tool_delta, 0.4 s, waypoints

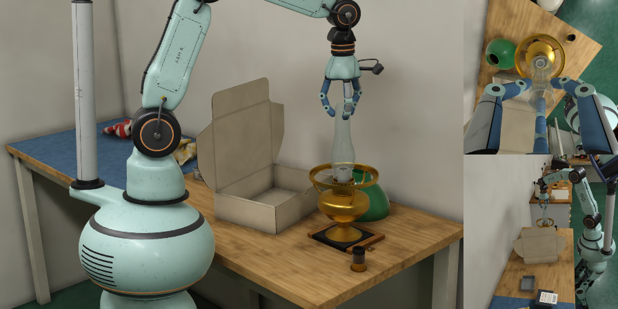R 265 450 1682, 0 100 0, -82 0 -58, 35, tips 0 -25 147, 22 13 147, -23 13 146. Base. Camera 1592, -2 31 95, 100 5 0

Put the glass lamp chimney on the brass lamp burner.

R500498501500500500486t500511495i485491493m514492494 B499500500
